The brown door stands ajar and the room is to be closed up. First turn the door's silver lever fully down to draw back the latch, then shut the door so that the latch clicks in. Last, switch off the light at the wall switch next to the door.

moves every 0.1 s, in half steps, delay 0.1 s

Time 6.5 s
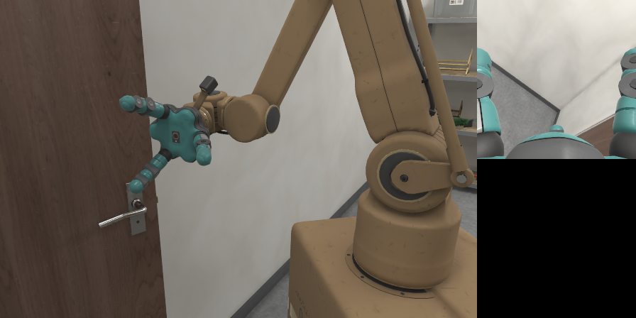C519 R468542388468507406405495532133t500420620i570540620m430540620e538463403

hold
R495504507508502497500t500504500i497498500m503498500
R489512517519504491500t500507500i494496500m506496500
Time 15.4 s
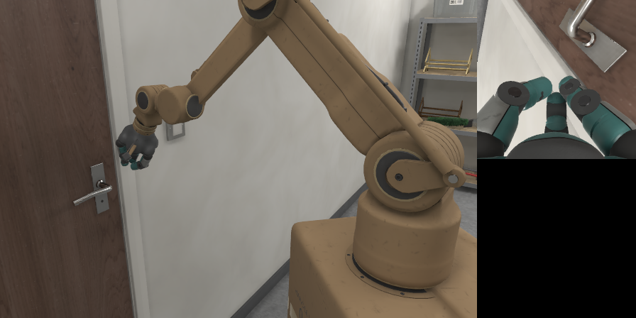C519 R425586503456584531431446548008t500483619i513507622m489506621e516485427

R565482577509500510500
R565484577508500512500
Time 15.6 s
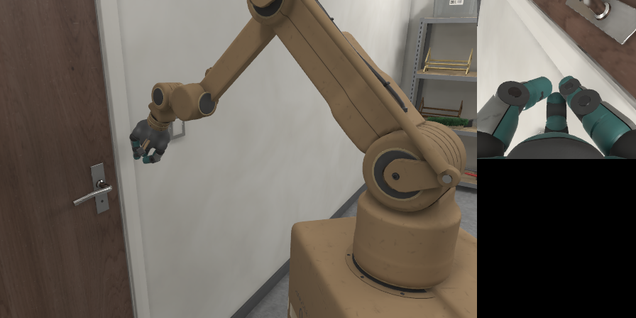C519 R432584511453582533433442547008t500483619i513507622m489506621e520484430

R565484577510500513500
R565484577511500515500
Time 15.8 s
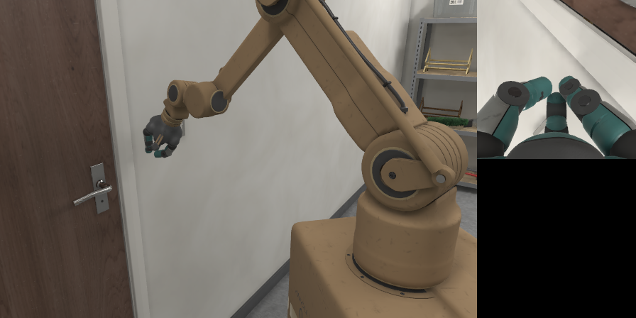C519 R439582519450579536436438545008t500483619i513507622m489506621e524484433

R565484577511500515500
R564484579513502516500
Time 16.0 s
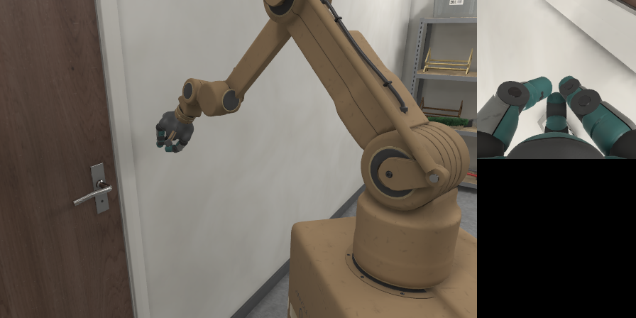C519 R446581527445574538439433543008t500483619i513507622m489506621e528484436

R563486578514502519500
R559486572514500519500
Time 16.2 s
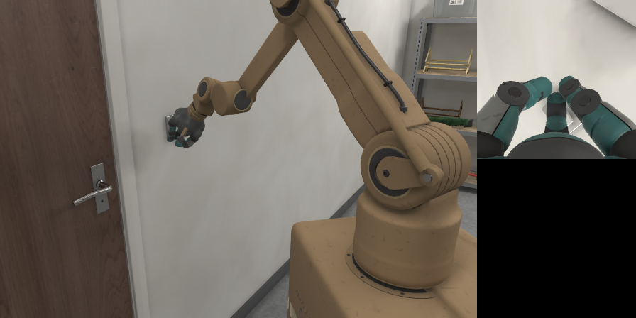C519 R452579536441569542443428540008t500483619i513507622m489506621e531485439

R555488566513500516500
R545490553510500513500
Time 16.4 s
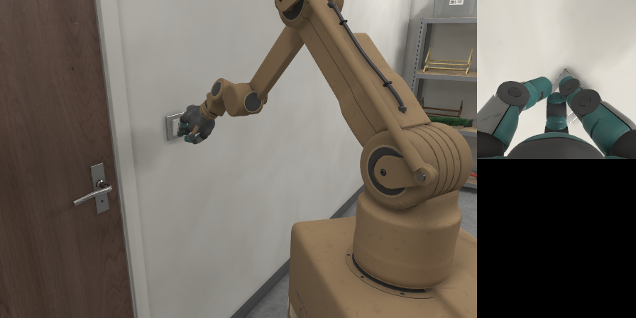C519 R459578544437563545449422537008t500483619i513507622m489506621e534486443

R534492543508500512500
R521494526505500509500
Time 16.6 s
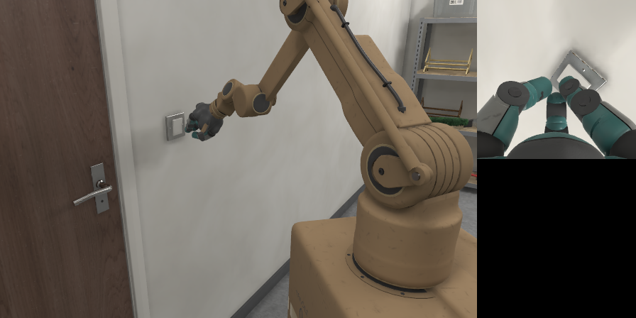C519 R464577550434558547452419534008t500483619i513507622m489506621e537488446

R511496511
R502498501
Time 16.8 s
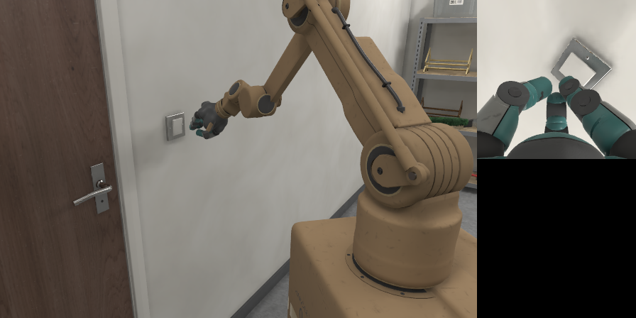C519 R466576553432555548455416532008t500483619i513507622m489506621e538489447

hold
hold
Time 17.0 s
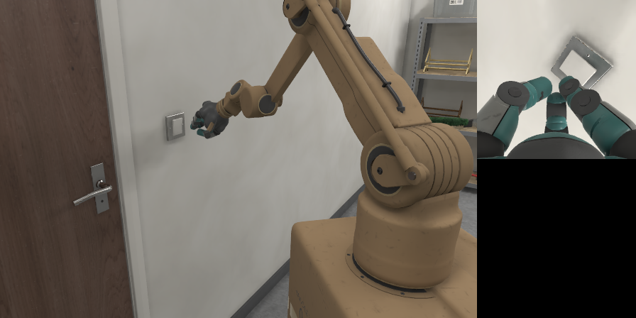C519 R467576553432555548456416532009t500483619i513507622m489506621e539489447

R485500509
R463498521
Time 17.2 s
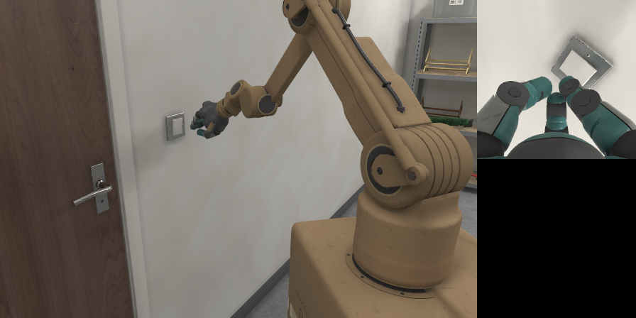C519 R467576553432555548456416532009t500483619i513507622m489506621e539489447

R448498530
R445498533
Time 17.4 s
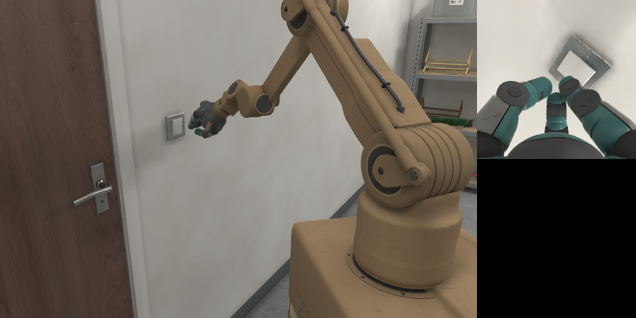C519 R463576555432555548455416532009t500483619i513507622m489506621e537491448

R453496530
R462498523
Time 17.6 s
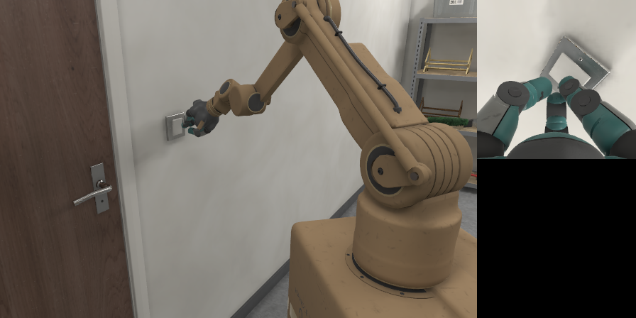C519 R457576559432555548455416532009t500483619i513507622m489506621e534494450

R473498517
R481498514
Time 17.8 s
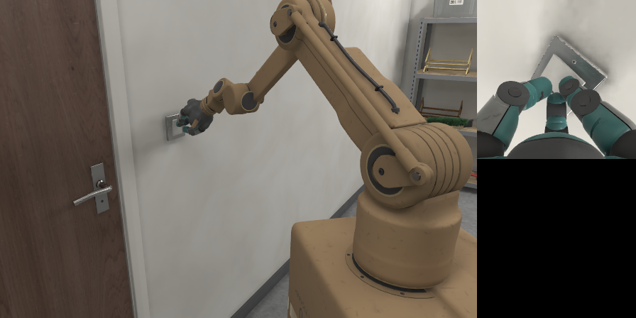C519 R453575562432555548455416532009t500483619i513507622m489507621e532497452

R488500508
hold
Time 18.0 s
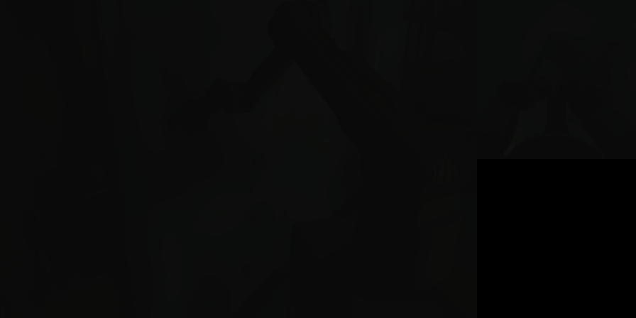C519 R451575563432555548455416532008t500483619i511507621m489506621e531499452

Ri504502502m496502502
R494502504
Rt500501501m497502502
R506500496497500497500t500498500i506504503m494504503
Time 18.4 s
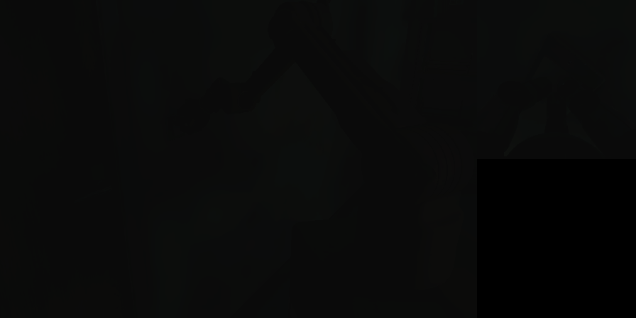C519 R451575563432555548456416532007t500483619i511506621m489506621e531499452

R526496480495500491500t500495500i511506500m490506500
R550490464491500485500t500491500i513507498m486508500
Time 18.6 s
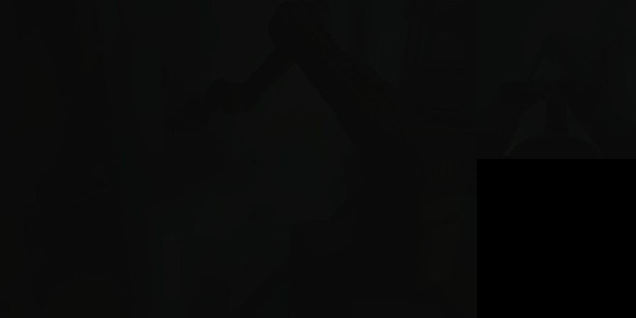C519 R451575563432556548455417532010t500483620i513507622m487507622e532498452

R565484454488500482500t500489500i513507499m487507499
R570486451486500481500t500488500i513507499m488507498
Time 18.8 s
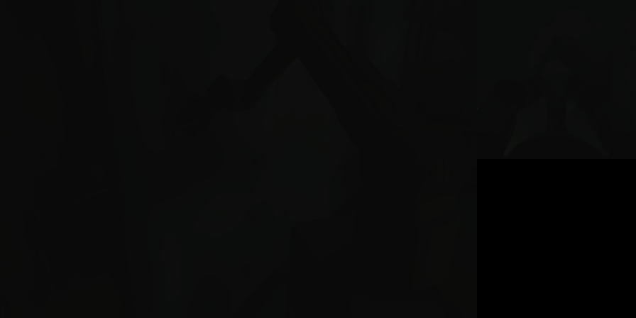C519 R456574559435560546451420535019t500479619i517510621m483510621e533494450

R568488451486500481500t500488500i511506499m490506498
R564488455486500481500t500488500i510506499m490506499
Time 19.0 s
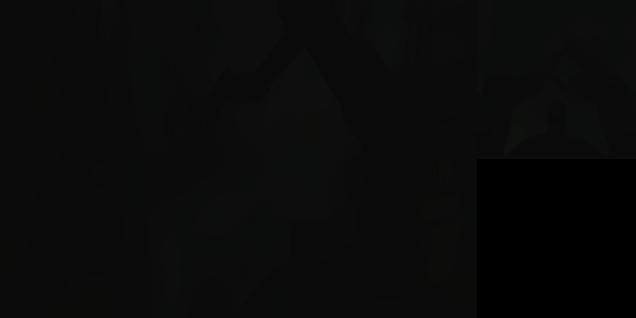C519 R463573554439566543446425538035t500472619i524514621m476514621e537488446

R558488459487500484500t500488500i510506500m489506500
R549490466490500487500t500488500i511506500m489506500
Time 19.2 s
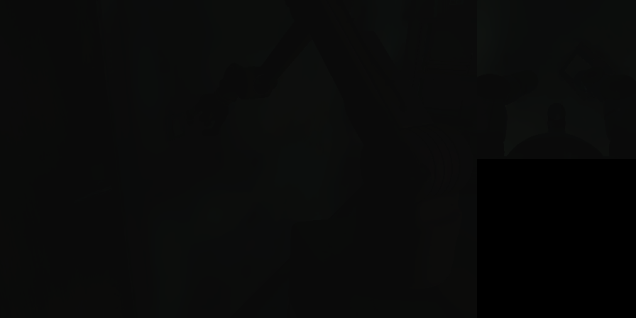C519 R470572549444572540441431542048t500465619i529517620m471517619e539483443

R538494472492500488500t500488500i511506500m489506500
R525496482t500488500i511506500m489506500
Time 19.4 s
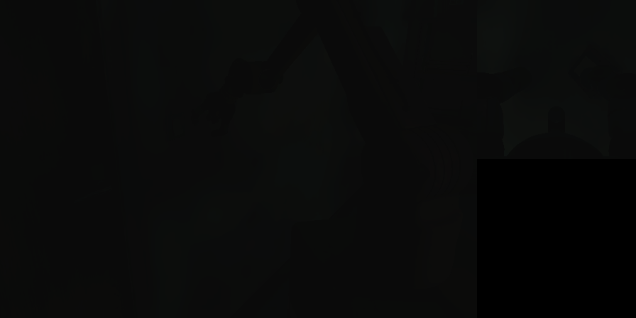C519 R476571546447576537438435544061t500458620i535520620m465520620e542480440

R512498492497500497500t500489500i511507500m489507500
Rt500489500i511507500m488507500
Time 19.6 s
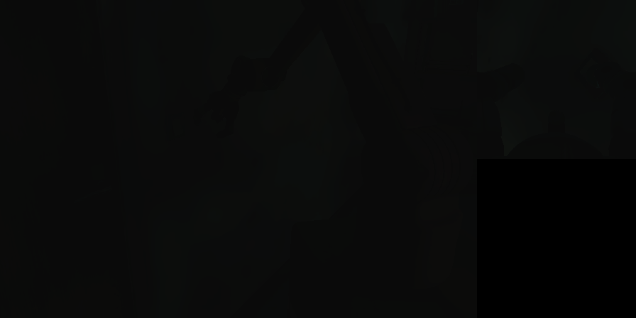C519 R478570544449578536436438545075t500451620i541524620m459524620e543479438

Rt500488500i511507500m488507500
Rt500488500i511507500m489506500
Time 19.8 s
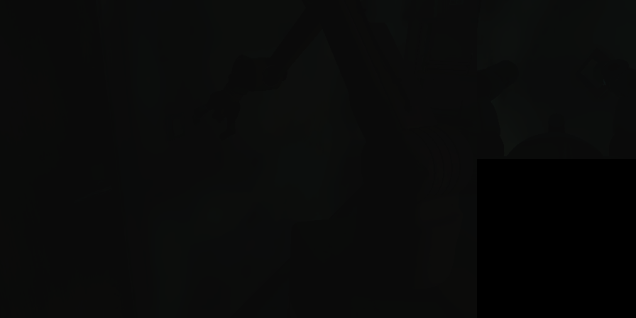C519 R479570543450579536436438546089t500444620i547527620m453527620e543478438

Rt500488500i511506500m489506500
Rt500488500i511506500m489506500
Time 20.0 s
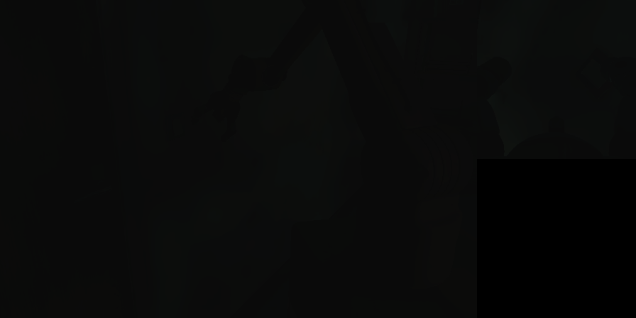C519 R479570543450579536436439546104t500437620i554531620m446531620e543478438

Rt500489499i511506499m489506499
Rt500491500i508505500m492504500
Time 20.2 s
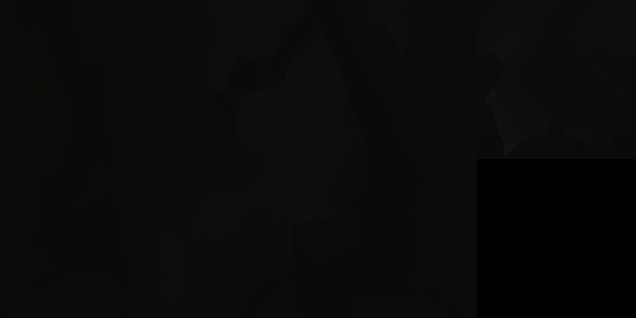C519 R479570543450579536436439546118t500430620i560535620m440535620e543478438

Ri506504499m494503499
Rt500496500m497502500
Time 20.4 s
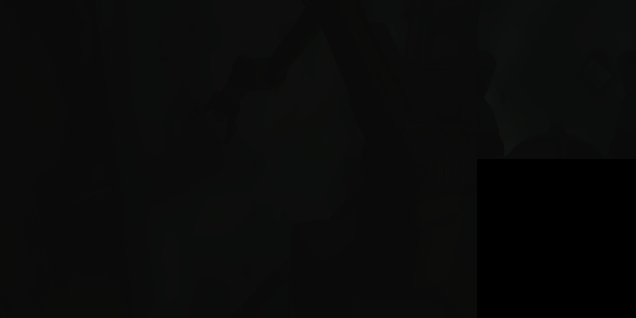C519 R479570543450579536436439546133t500423620i566538620m434538620e543478438

hold
hold
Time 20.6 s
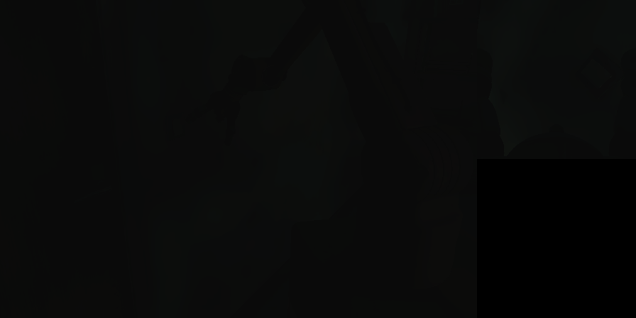C519 R479570543450579536436439546133t500420620i569540620m431540619e543478438

hold
hold
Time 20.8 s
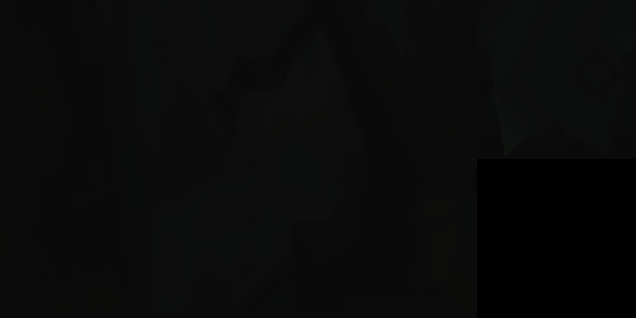C519 R479570543450579536436439546133t500419619i569540619m430540619e543478438

hold
hold
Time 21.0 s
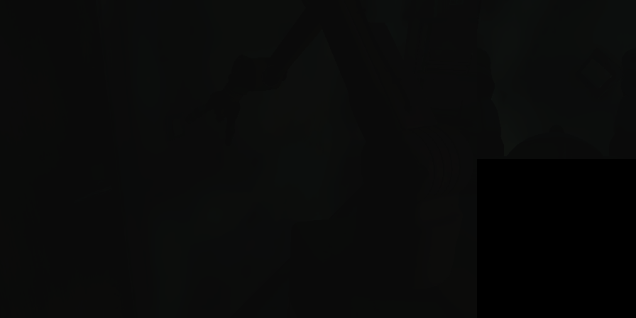C519 R479570543450579536436439546133t500419619i569540619m430540620e543478438

hold
hold
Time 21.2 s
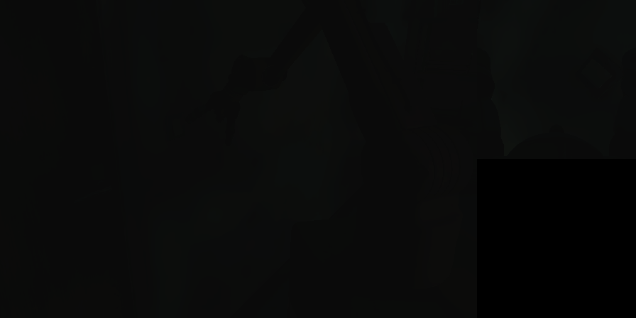C519 R479570543450579536436439546133t500419619i569540619m430540620e543478438

hold
hold
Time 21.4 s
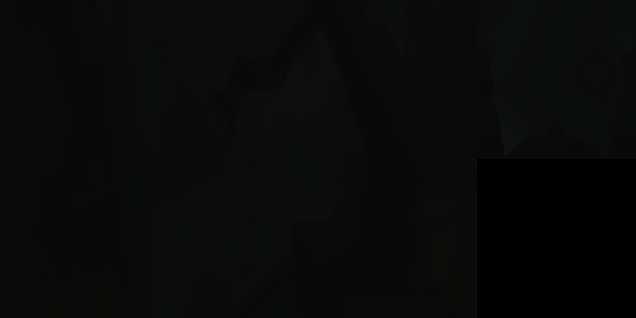C519 R479570543450579536436439546133t500419619i569540619m430540620e543478438

done
